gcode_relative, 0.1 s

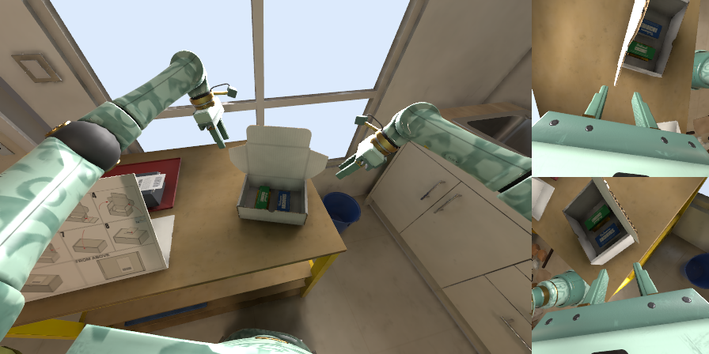R 569 -184 990, 3 52 -85, 91 -36 -19, 45. L 622 207 1037, -2 -26 -97, -100 -4 3, 43. Base. Camera 142 8 1386, 68 8 -73, 11 -99 0

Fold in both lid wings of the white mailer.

T1 G91 G1 X14.2 Y1.6 Z0.7 A4.1 B-3.4 C4.5 S45.0
T2 G91 G1 X0.6 Y-3.7 Z-10.9 A0.0 B0.0 C-0.2 S43.2
